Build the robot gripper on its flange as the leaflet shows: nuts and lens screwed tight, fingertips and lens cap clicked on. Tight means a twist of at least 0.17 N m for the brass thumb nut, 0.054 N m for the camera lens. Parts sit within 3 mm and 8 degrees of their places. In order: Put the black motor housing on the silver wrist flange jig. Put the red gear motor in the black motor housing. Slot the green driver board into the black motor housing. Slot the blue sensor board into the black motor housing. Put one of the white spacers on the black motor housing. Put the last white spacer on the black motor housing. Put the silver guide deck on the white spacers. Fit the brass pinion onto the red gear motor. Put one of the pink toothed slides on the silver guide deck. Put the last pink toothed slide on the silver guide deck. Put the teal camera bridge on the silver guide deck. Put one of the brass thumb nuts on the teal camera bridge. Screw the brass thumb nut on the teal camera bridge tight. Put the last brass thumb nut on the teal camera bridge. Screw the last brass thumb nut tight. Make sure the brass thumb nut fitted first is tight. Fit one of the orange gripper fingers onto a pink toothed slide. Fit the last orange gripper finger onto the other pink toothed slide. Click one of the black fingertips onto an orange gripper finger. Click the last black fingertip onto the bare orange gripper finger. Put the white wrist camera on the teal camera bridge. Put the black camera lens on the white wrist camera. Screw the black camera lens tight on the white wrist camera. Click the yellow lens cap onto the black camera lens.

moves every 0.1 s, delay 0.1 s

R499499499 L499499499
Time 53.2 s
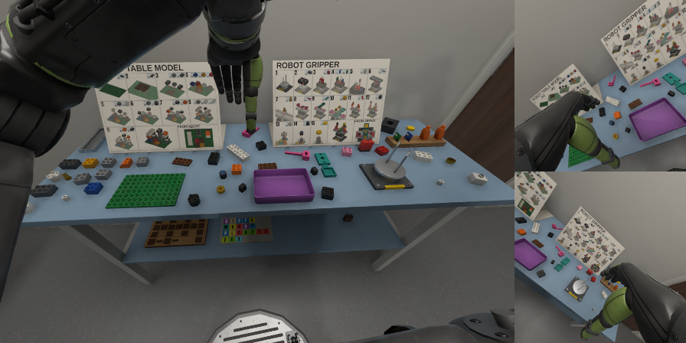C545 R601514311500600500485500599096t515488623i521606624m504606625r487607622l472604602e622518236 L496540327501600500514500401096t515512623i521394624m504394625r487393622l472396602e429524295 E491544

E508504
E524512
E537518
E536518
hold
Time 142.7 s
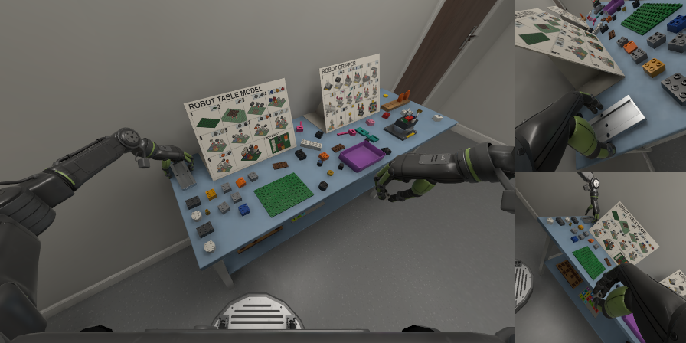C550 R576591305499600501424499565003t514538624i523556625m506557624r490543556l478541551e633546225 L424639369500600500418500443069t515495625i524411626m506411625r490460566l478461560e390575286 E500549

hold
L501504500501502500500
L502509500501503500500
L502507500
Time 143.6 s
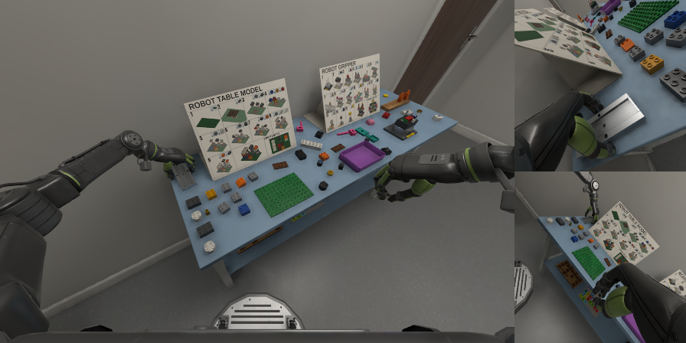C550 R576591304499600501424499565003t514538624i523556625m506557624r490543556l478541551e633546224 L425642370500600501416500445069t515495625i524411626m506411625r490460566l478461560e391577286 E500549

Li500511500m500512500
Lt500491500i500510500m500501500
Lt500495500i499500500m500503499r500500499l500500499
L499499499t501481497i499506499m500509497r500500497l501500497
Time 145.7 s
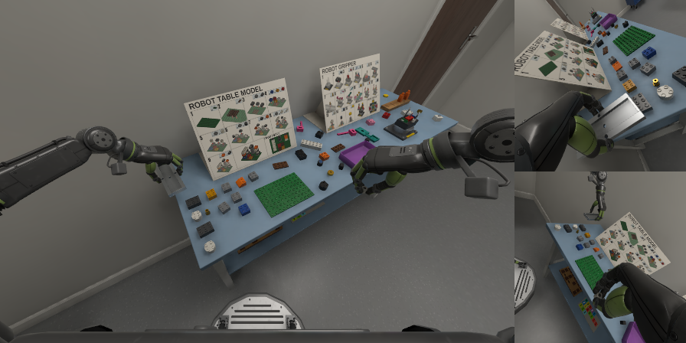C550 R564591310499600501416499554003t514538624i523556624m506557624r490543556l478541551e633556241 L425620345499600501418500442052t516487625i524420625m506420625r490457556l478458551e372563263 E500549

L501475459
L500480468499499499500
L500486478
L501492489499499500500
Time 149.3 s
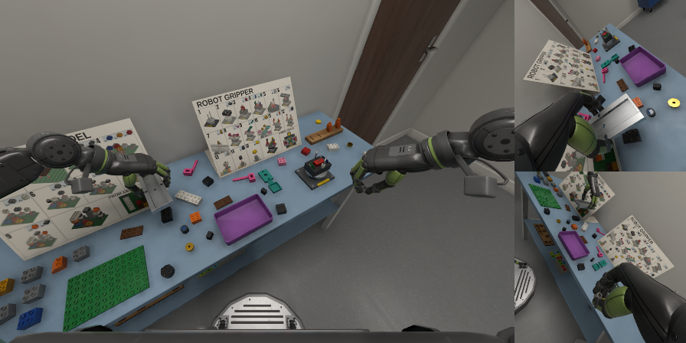C550 R564591310499600500416499554003t515538624i523556625m506557624r490543556l478541551e635556242 L425610328499600500420500440052t515486625i524420625m506420626r490457556l478458551e370557251 E500549

B531447500
B530450500
B527454500
B525456500
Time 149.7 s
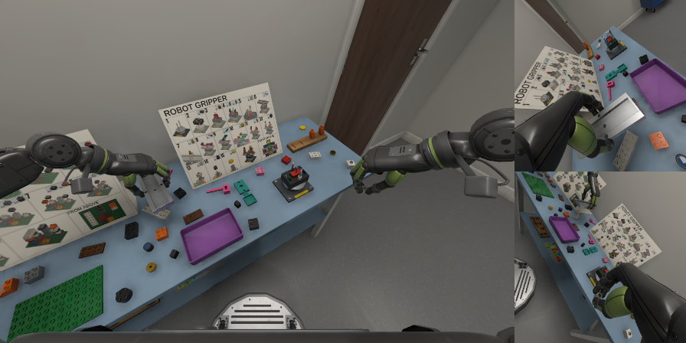C550 R564591310499600500416499554003t515538624i523556625m506557624r490543556l478541551e635556242 L424610328499600500420499440052t516487625i524420625m506420626r490457556l478458551e369557251 E500549

B523460500
B521464500
Rt500511497 B519469500
B516473500
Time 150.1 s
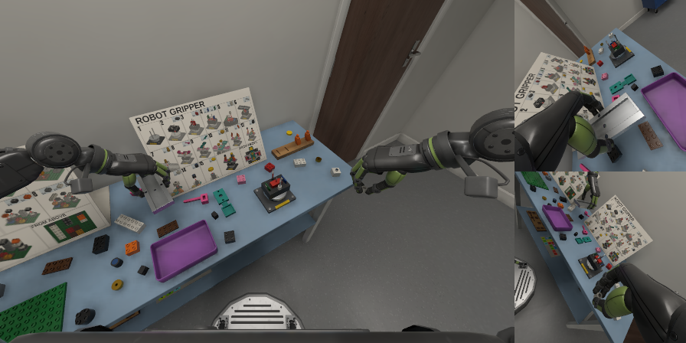C550 R564591309499600500416499554003t515538624i523556625m506557624r490543556l478541551e634556241 L424610328499600500420499440052t516487625i524420625m506420626r490457556l478458551e368557250 E500549

B513477500
B511482500
B508487500
B505491500
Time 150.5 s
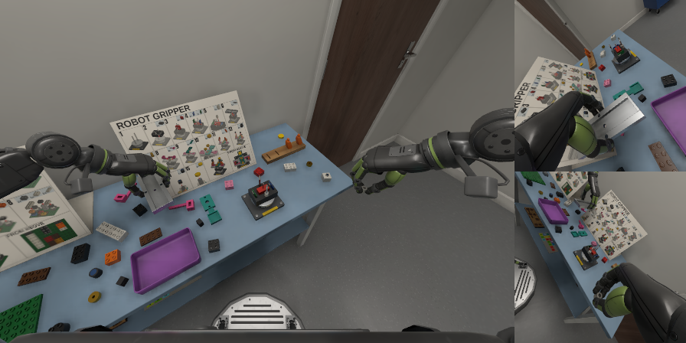C550 R564591309499600500416499554003t514538624i523556624m506557624r490543556l478541551e632556241 L424610328499600500420499440052t516487625i524420625m506420626r490457556l478458551e367557250 E500549

Rt501510496i500495498
hold
Rt501509497
Rt501510496m500494497
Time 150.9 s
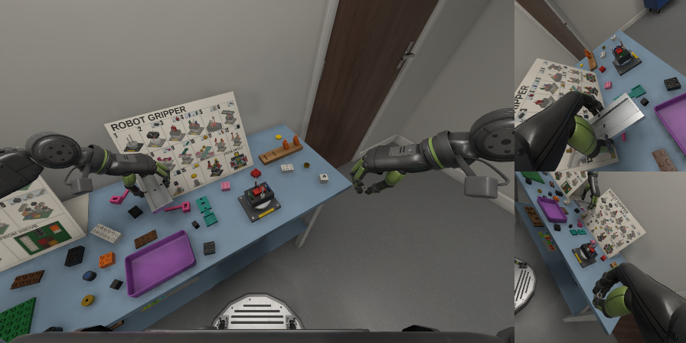C550 R564591310499600500416499554003t514538624i524556624m506557624r490543556l478541551e632556241 L425610328499600501420500440052t516487625i524420625m506420626r490457556l478458551e367557250 E500549

Rt502511496i498495498
hold
hold
Lt501466491i498516498
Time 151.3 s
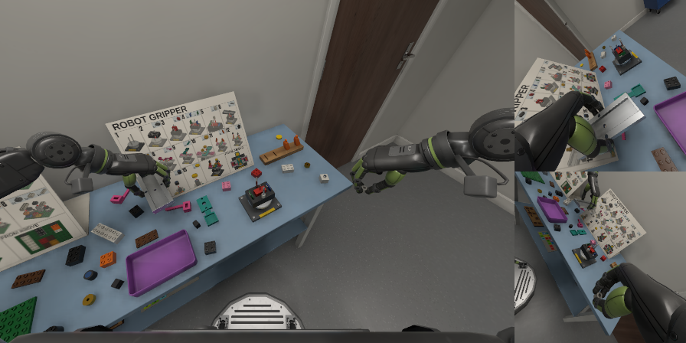C550 R564591310499600500416499554003t514538624i523556624m506557624r490543556l478541551e633556241 L425610328499600500420500440052t516487625i524420625m506420626r490457556l478458551e367558250 E500549

hold
hold
R489501503500496500500
R478503509500492500500
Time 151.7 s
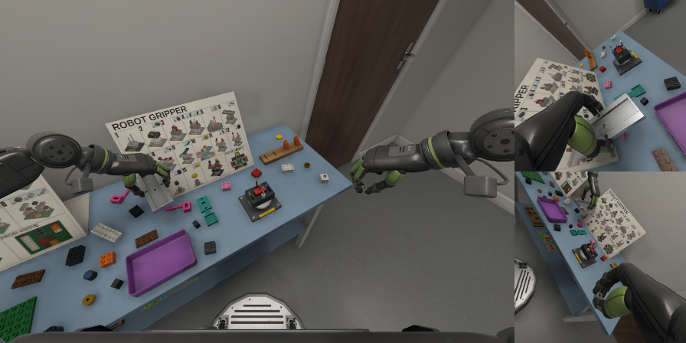C550 R564591310499600500415499553003t514538624i523556624m506557624r490543556l478541551e632558243 L425610328499600501420500440052t516486624i523419625m506420626r490457556l478458551e367558250 E500549

R466506515500488500500
R458507518500485500500
R454507519500483500500
R453507519500483500500
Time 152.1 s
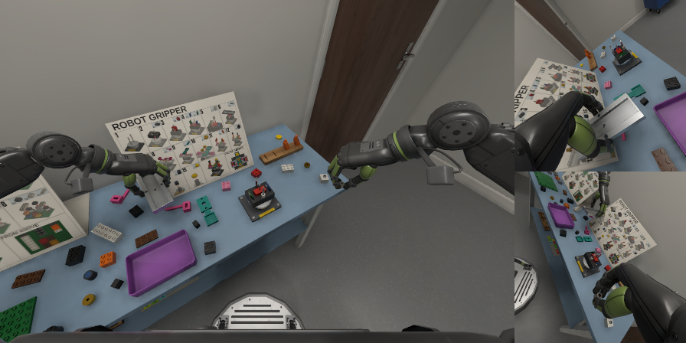C550 R548594317499600500406499535003t514538624i523556624m506557624r490543556l478541551e623569266 L425610328499600500420500440052t516486624i523419625m506420626r490457556l478458551e367558250 E500549

R453507518501483500500
R453507518501483500500e460510546
R453507519500483500500e458506542
R454507520501483500500
